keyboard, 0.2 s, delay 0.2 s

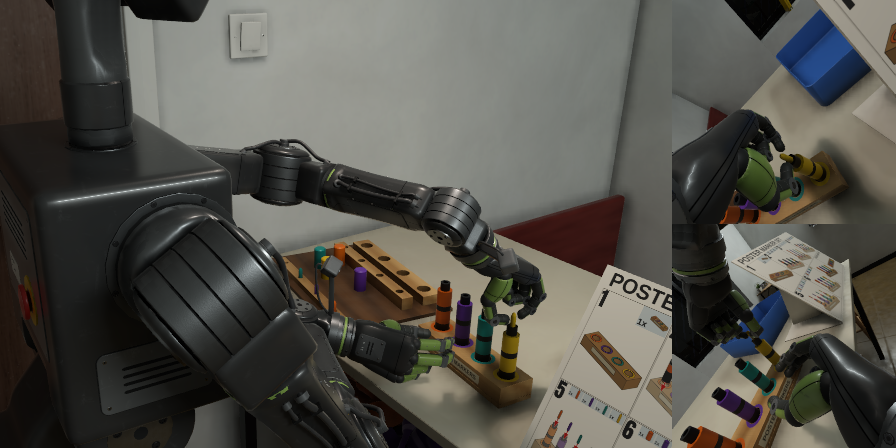R 163 561 969, 77 28 58, 60 0 -80, 33, tips 15 23 124, 24 70 125, 6 71 125, -10 40 66, -22 39 59. L 275 519 955, 6 99 8, -90 9 -43, 8, tips 18 -31 107, 18 -63 108, 6 -44 68, -10 -41 60, -22 -40 54. Base. Camera 1405, 1 36 93, 100 -2 0

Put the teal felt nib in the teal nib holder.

R> x1 L> a12 r14 w14 e1 x1 middle 0 0 1 ring 0 0 1 little 0 1 1
